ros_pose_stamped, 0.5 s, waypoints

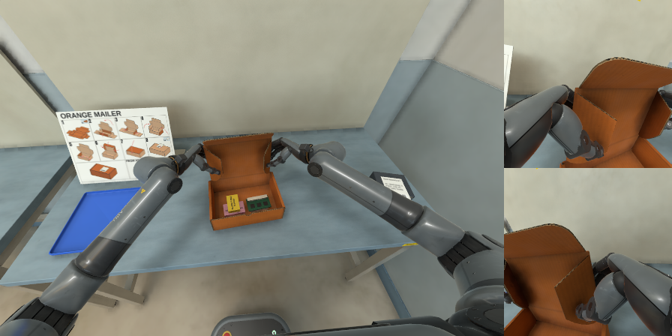R 619 -100 1018, 3 77 -64, 99 6 11, 35, tips 15 16 123, 26 70 125, 6 65 125, -14 62 121. L 606 88 1021, 12 -76 -64, -99 -5 -12, 42, tips 16 -4 124, 25 -62 125, 6 -62 125, -14 -63 121. Base. Camera 129 -6 1494, 68 -5 -73, -7 -100 0
right_pose: {position: {x: 0.6189, y: -0.1000, z: 1.0176}, orientation: {x: -0.602, y: -0.675, z: -0.327, w: 0.273}}
right_gripper: {position: 0.0351}
right_thumb: {thumb_x: 0.0154, thumb_y: 0.0157, thumb_z: 0.1233}
right_index: {index_x: 0.0256, index_y: 0.0696, index_z: 0.1249}
right_middle: {middle_x: 0.0056, middle_y: 0.0650, middle_z: 0.1247}
right_ring: {ring_x: -0.0139, ring_y: 0.0619, ring_z: 0.1214}
left_pose: {position: {x: 0.6064, y: 0.0877, z: 1.0212}, orientation: {x: 0.638, y: -0.642, z: 0.343, w: 0.251}}
left_gripper: {position: 0.0418}
left_thumb: {thumb_x: 0.0157, thumb_y: -0.0038, thumb_z: 0.1236}
left_index: {index_x: 0.0249, index_y: -0.0621, index_z: 0.1248}
left_middle: {middle_x: 0.0056, middle_y: -0.0622, middle_z: 0.1247}
left_ring: {ring_x: -0.0140, ring_y: -0.0628, ring_z: 0.1212}
base: {forward: 0.0000, left: 0.0000, turn_left: 0.000}

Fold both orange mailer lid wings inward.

right_pose: {position: {x: 0.6185, y: -0.0989, z: 1.0163}, orientation: {x: -0.603, y: -0.674, z: -0.327, w: 0.273}}
right_gripper: {position: 0.0133}
right_thumb: {thumb_x: 0.0174, thumb_y: 0.0256, thumb_z: 0.1223}
right_index: {index_x: 0.0256, index_y: 0.0646, index_z: 0.1239}
right_middle: {middle_x: 0.0056, middle_y: 0.0621, middle_z: 0.1234}
right_ring: {ring_x: -0.0139, ring_y: 0.0597, ring_z: 0.1205}
left_pose: {position: {x: 0.6061, y: 0.0869, z: 1.0201}, orientation: {x: 0.638, y: -0.642, z: 0.344, w: 0.250}}
left_gripper: {position: 0.0330}
left_thumb: {thumb_x: 0.0166, thumb_y: -0.0052, thumb_z: 0.1237}
left_index: {index_x: 0.0245, index_y: -0.0576, index_z: 0.1248}
left_middle: {middle_x: 0.0056, middle_y: -0.0520, middle_z: 0.1248}
left_ring: {ring_x: -0.0126, ring_y: -0.0520, ring_z: 0.1213}
